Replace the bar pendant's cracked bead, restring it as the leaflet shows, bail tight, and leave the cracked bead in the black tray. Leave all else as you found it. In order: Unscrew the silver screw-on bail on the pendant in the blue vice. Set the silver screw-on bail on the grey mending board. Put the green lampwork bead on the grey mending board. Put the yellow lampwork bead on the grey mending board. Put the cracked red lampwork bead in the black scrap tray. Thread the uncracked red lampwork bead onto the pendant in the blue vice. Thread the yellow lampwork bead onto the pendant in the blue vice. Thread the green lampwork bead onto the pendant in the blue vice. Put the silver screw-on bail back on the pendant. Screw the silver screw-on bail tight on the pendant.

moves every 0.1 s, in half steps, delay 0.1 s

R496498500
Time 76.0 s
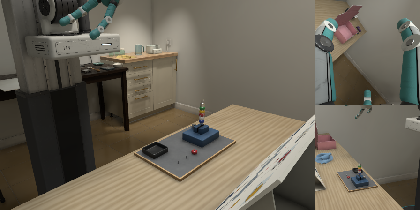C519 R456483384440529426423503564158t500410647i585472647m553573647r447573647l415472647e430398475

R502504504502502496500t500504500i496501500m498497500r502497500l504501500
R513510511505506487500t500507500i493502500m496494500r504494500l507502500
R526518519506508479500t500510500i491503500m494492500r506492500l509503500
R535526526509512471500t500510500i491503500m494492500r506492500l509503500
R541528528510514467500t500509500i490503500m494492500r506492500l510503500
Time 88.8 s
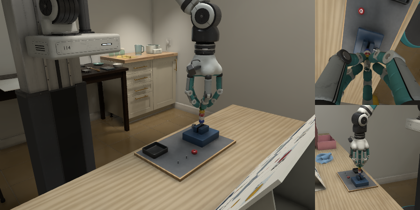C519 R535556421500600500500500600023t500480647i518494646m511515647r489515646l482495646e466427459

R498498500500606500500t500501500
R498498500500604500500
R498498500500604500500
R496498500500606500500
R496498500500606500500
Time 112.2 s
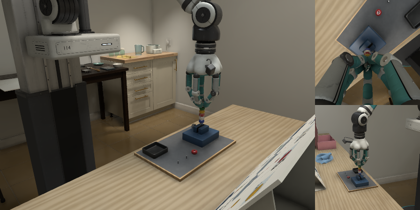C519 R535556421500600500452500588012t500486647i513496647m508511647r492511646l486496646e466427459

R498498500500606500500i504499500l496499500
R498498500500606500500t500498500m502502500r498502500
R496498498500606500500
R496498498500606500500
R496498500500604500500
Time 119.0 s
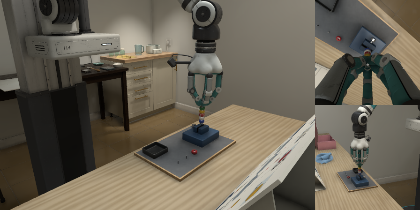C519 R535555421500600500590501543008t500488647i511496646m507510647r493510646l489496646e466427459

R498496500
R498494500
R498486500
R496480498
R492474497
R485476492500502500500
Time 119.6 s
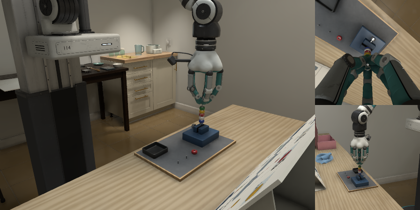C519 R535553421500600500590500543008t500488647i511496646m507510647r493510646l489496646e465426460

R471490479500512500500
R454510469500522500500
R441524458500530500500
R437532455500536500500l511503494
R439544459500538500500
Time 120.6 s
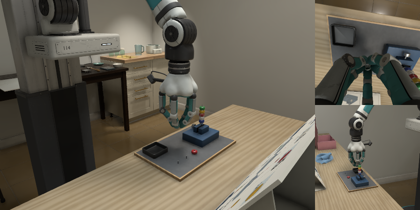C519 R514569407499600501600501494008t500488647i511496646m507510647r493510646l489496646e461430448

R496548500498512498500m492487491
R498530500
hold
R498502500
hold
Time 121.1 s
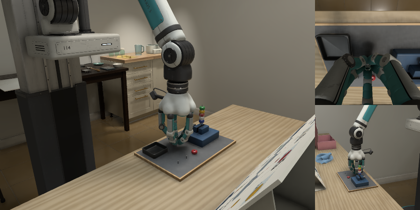C519 R514580406500600500599500483008t500488647i511496646m507510647r493510646l489496646e465437445

hold
R496506500
R496514500
R498518500
R498518498
hold
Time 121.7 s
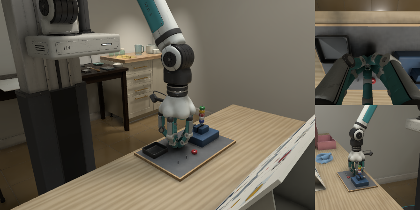C519 R514583406500600500599500483008t500488647i511496646m507510647r493510646l489496646e465439445

R498500500
R498500500
hold
Rt500508496i492503495m494490494r505493495l508503495
Rt500503499i497501499m498497499r502497499l503501499
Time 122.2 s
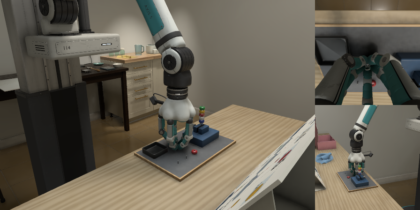C519 R514584406500600500599500483008t500488647i511496646m507509647r493510646l489496646e466440444

Rt500499500i501500500m500501500r500501500l499500500
Rr500501500
Rt500499499m501501499r500501499l499500499
Ri501500500m501501500r500501500
R498498500t500497500i503499500m502503500r498502500l497499500
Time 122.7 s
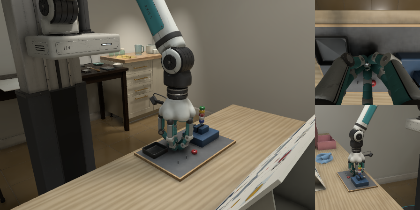C519 R514584406500600500599500483011t500487647i513496647m508511647r492511646l487495646e466440444

R498484500t500492500i507497500m505507500r496506500l493498500
R498466500t500489500i510497500m508511500r494508500l491497500
R498442500t500489500i511497500m507510500r493510500l489497500
R498426502t500490500i511497500m506508500r493509501l489497501
R502416504t500494500i507498500l493498501
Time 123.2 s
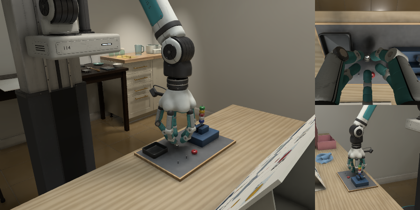C519 R514576406500600500599500483035t500474647i523492646m515521647r486520646l477492646e464435446

R511416511r498503500
R531422523
R548432535
R561444545
R566456551
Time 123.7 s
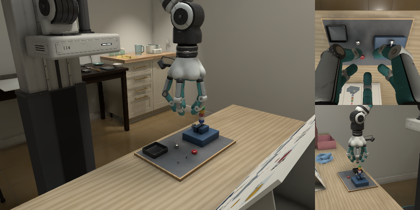C519 R522555412500600499599500483044t500470647i529491646m518524647r483524646l472491647e460424454

R559472544
R544488533
R524506519
R509518507
R500514500
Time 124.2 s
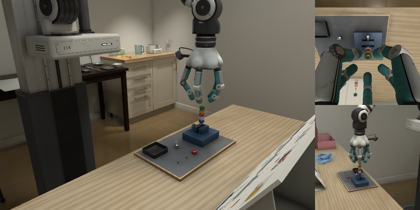C519 R535552421500600500599500483044t500470647i529491646m518524647r483524646l472491647e465425460

hold
R496498500
hold
R498500500t500502500i499500500m499499500r500499500l502501500
R498506500t500505500i496501500m497496500r502496500l505502500
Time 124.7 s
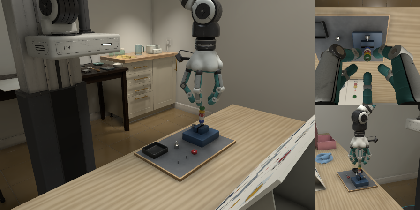C519 R535553421500600500599500483044t500470647i529491646m518524647r483524646l472491647e465426460

R496514500t500505500l505502500
R496518500t500505500i496502500m497496500r503497500l506502500
R496518500t500505500i496502500m497496500r503497500l506502500
R498516498t500505500i496502500m497496500r503497500l506502500
R498512498t500505500i495501500m497496500r503496500l506502499
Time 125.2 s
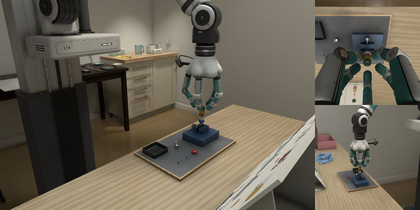C519 R535558422500600500599500483031t500478647i524493647m514519647r486520646l480494647e467428459

Rt500505500i495501500m497496500r503496500l506502499
R496500500t500505500i495501500m497496500r503496500l506502500
Rt500505500i495502500m497496500r503496500
Rt500505500i495502500m496496500r503496500l505501500
Rt500506500i495502500m496495500r503496500l500500499
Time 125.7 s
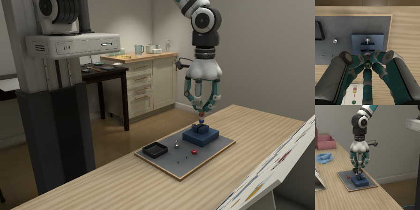C519 R535559421500600500599500483017t500485647i517495647m510514647r490514647l486496648e467429458

Rt500500499i495502500m499499499r503496500
Rt500504498i496501498m497495497r502497498l507502497
R498498500t500505496i495501496m496494495r503496496l509503496
R498486500t500506497m496494496
R498470500m496495497l507502497
R496458500t500504498
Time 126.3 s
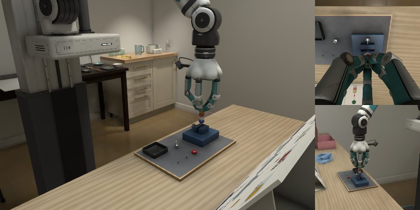C519 R535558421500600500599500483014t500486647i515495647m509513647r491512646l487496647e467428459

R493458495
R483474476
R473496453
R458518432
R451534421
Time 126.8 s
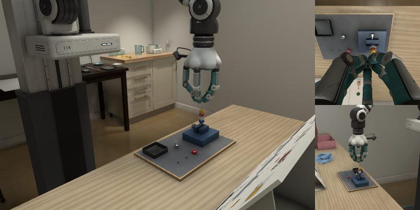C519 R532551416500600500599500483014t500486647i515495646m509513647r491512646l487496648e463425458

R448538415
R446540415
R449546419
R453556425
R463568444
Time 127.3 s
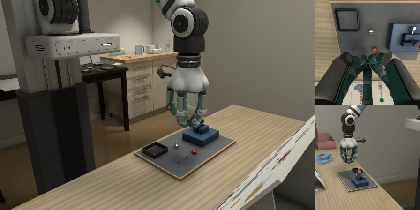C519 R519562394500600500599500483014t500486647i515495646m509513647r491512646l487496648e460432445

R476572466
R488560485
R494542497
R498520500i496501498m496494496r503498499
hold
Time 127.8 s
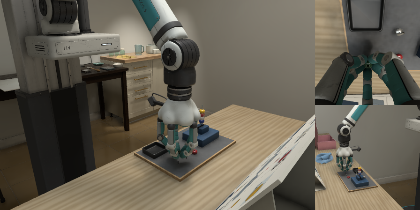C519 R513579385500600500599500483014t500486647i515495646m509513647r491512646l487496648e462444436

R498498500
hold
R498500500
R498506500
R498512500
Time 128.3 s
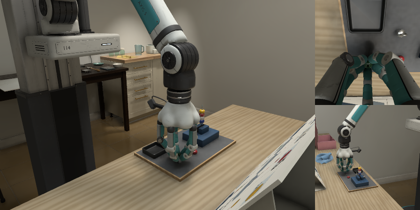C519 R513580385500600500599500483014t500486647i515495646m510513647r491513646l487496648e462445436

R498512500
R498510500
R498508500
R498508500
hold
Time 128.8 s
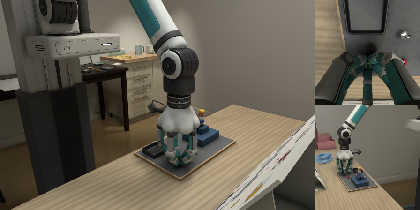C519 R513583385500600500599500483014t500486647i515495646m510513647r491513646l487496648e463447435

hold
hold
hold
Rt500503499i497501499m496496498r502497499l506501497
Rt500501499i499500499m499499499r501499499l502500499
Rt500499500i501500500m501500500r500501500l499500500
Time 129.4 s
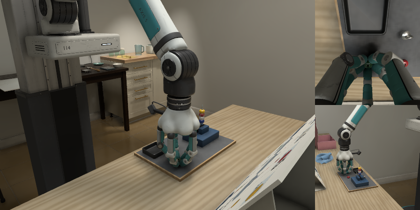C519 R513584385500600500599500483015t500486647i515495647m510513647r491512647l487496648e463448435

hold
Rt500499500i501500500m500501500r499501500l499500500
R498496500t500499500m500501500r499501500l499499500
R498484500t500497500i503499500m502503500r498503500l496499500
R498468500t500493500i506498500m503505499r496505500l492497499
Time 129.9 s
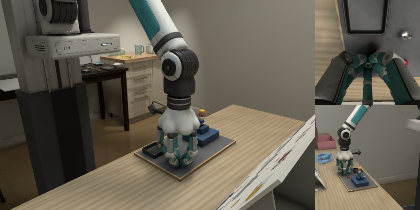C519 R513584385500600500599500483018t500484647i517495647m511514648r490514647l485495648e463447435

R500444504t500491499i509497500m505507499r494508500l490497499
R503428510t500489499i511496500m506508499r493509500l489496499
R511422523t500492500l491497500
R521428540i504498500l495498500
R533438559r499501500
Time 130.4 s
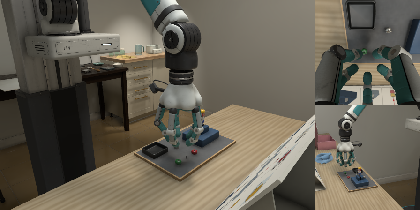C519 R515567389500600499599500483042t500471647i528491646m517523646r483524646l473491646e460437440

R540450572
R543458578
R545460577
R545460577
R543462576
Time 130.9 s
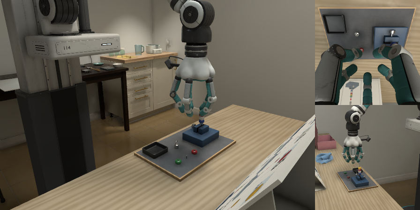C519 R527555409500600499599500483044t500470647i529490646m518524646r482524647l472491646e462427452

R533474563
R525488545502500500500
R513508525
R503518510
R498514502
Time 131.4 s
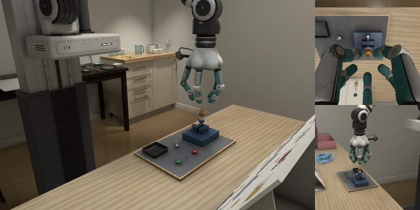C519 R535552421499600500599500483044t500470647i529490646m518524646r482524647l472491646e465425460

hold
hold
hold
R498510500t500502499i499501500m499500500r501499500l501501500
R498524500t500506499i496502500m497497500r503496500l504502500
R498530500t500505500
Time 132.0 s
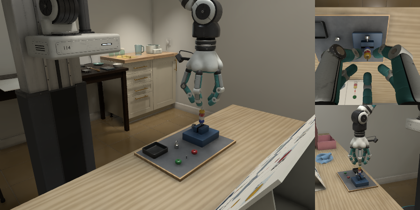C519 R535554422500600500599500483044t500471647i529491646m518524646r482524646l472491646e466426459

R498528498t500504500i495501500m498497500r503496500l505501500
R496524498t500504500i495501500m498496500r503496500l505501500
R496518500t500505500i495501500m498496500r503496500l505501500
Ri495502500m498496500r503496500l505502500
R498500500t500504500i495502500m497496500r503496500l505502500
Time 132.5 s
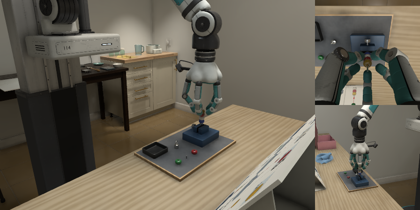C519 R535562421500600500599500483030t500478646i522493647m514519646r487518647l478493647e468430458

Rt500504500i495502500r503496500l505502500
Rt500504500i495502500m497496500r503496500l505502500
Rt500504500i495502500m497496500r503495500l505502500
Rt500505500i495502500m497496500r503495500l505502500
Rt500499500i499500499m497496500r501499499l501500499
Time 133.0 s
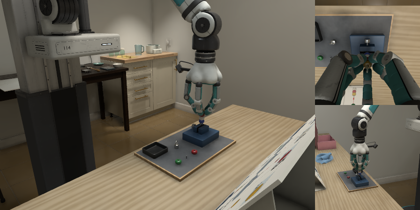C519 R535562421500600500599500483018t500484647i515495647m511514647r490513647l485495647e468431458

R496496500t500499500i499500499m497496500
R496486500t500504498i493502497m497497498r504494497l507502497
R498470500t500506498
R498458500m498497497r504494497
R496454498
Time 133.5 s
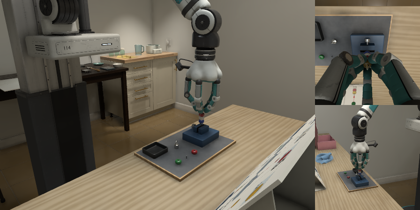C519 R535559421500600500599500483014t500485647i514496647m509512647r491512648l486495647e467429458

R493458491m497496497
R487466477
R475492453
R462520430
R454538417
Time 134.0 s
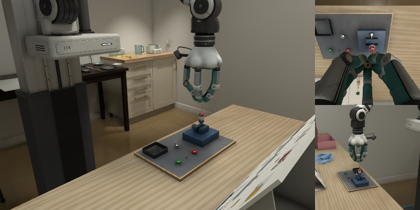C519 R532551416500600500599500483014t500485647i515496648m509512646r491512647l486496648e463425458

R454542413i493501496
R457552420
R462566434
R475576457
R487580477
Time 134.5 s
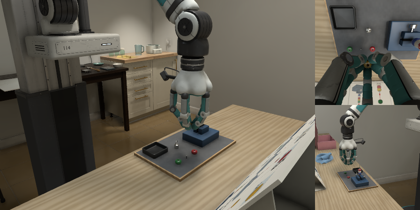C519 R521565395500600501599500483014t500485647i514496647m509512646r491512647l486496648e462435444

R493566491
R496544498
R498520502
hold
R498498500
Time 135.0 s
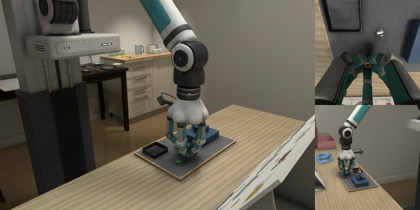C519 R520580392500600500599500483014t500485647i514496647m509512646r491512647l486496648e465445440

hold
R498500500
R498506500
R498512498
R498512498i493500497m497498498r502495498l507502496
R496510500
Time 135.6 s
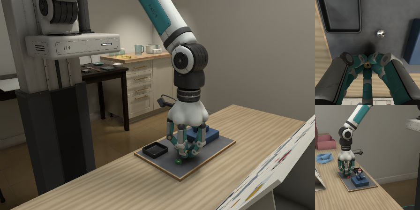C519 R520582392500600500599500483014t500485647i514496647m509512646r491512647l486496648e466446439

R496508500
R498508500
hold
R498500500
hold
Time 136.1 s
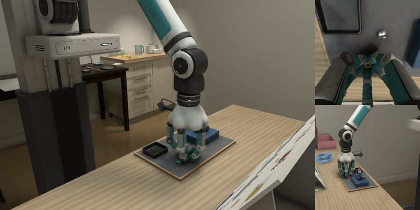C519 R520584392500600500599500483014t500485647i514495647m509512646r491512648l487496647e466448439

hold
Rt500502498i496500498m499498499r502497498l503501498
Rt500499500i499500500m500499500r500499500l501500500
Ri501500500m500501500r500501500l499500500
Rm500501500r499501500
Rt500499500i501500500m501502500r499501500l499500500
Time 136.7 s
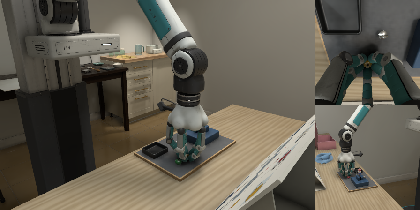C519 R520584392500600500599500483016t500484647i515495648m510512647r491512648l486495648e466448439

R498496500i502499500r499502500l499500500
R498482500t500495500i506498500m503504500r496505500l495498500
R498464500t500493499i508497499m505507500r495507499l491497499
R498438502t500491499i509497499m506509500r494508499l490497499
R501418506t500490499i509497499m507510500r494509499l489497499
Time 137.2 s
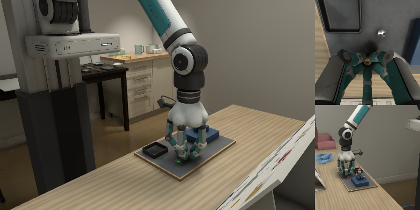C519 R520581392500600500599500483025t500479647i520494647m512516646r488516647l482494647e465445439

R508414519t500491500i509497500m506509500r494508500l490497500
R516418534m504505500
R527430557m501502500
R535442575l499499500
R540452584
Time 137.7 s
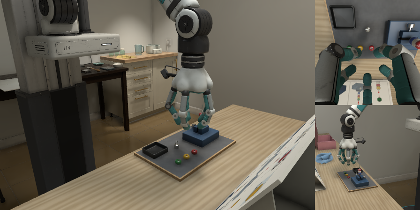C519 R523560399500600500599500483049t500468646i531490647m519527646r481526647l469490647e462431448

R540458586
R535468575
R527482557
R516504532
R504520514
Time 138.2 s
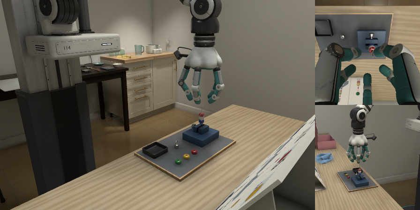C519 R534550420500600500599500483050t500468647i531490647m519527646r480527647l469490647e464424459

R498516502
hold
hold
hold
R498508500t500503500i496501500m499498500r502497500l503501500
R498520500t500505500i495502500m498496500r503496500l504502500
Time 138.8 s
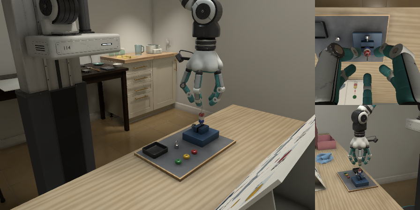C519 R535553422500600500599500483050t500468647i531490647m519527646r480527647l469490647e465426460

R496530500i495502500r503496500l504502500
R496534498t500505500i495502500m497496500r503496500l505502500
R496532498t500505500i495502500m497497500r503496500l505501500
R496526500t500505500i495501500m497497500r503496500l505501500
R498518500t500505500i494501500m497496500r503496500l505501500
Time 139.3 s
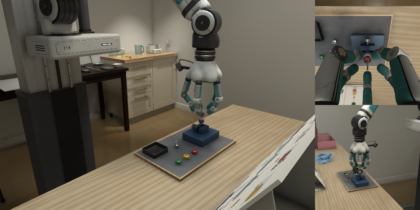C519 R535561421500600500599500483037t500475647i525492647m516522646r484521647l475492647e468430458

R498512500t500505500i494502500r503496500l505502500
R498506500t500505500i494502500m497496500r503496500l505502500
Rt500505500i494502500m497496500r503495500l505502500
Rt500505500i494502500m497496500r504495500l505502500
Rt500505500i494502500m497496500r504495500l505502500
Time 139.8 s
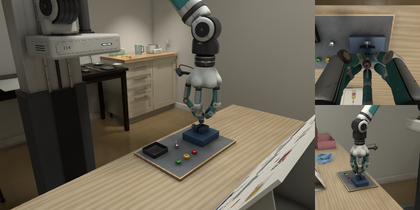C519 R535565422500600500599500483023t500482647i517495647m512517647r488516647l482494647e469432457

Rt500505500i494502499m497496500r504495499l506502499
Rt500500499i498501499m497496500r501499499l504501500
Rt500499499m497496500l501500499
R498496500t500504498i494502497m499498498r504495497l504501497
R496484500t500507498i491503496m498496497r505493496l507502496
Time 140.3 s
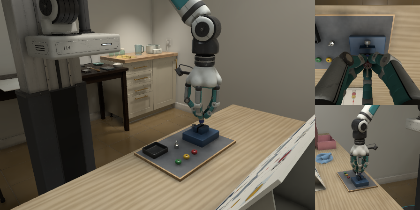C519 R535565422500600500599500483016t500484647i514496648m509513648r490514648l485495648e469432457

R496470500m498497497r505493497
R498460498t500505498i492502496
R498456498m497496498
R496452498
R494454497
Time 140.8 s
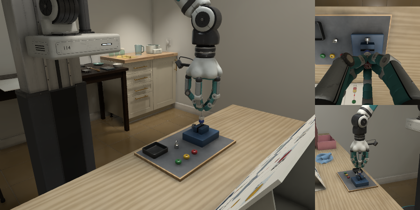C519 R535557421500600500599500483015t500486647i514496648m509513647r491513648l486495647e467428459

R477470489
R457490479
R434514465
R418532455
R410540450
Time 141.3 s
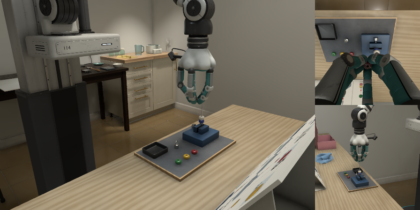C519 R526552417500600500599500483015t500486647i513496648m509513647r491513648l486495647e461422458

R410540450
R412544454
R417550457
R434562465
R455570475
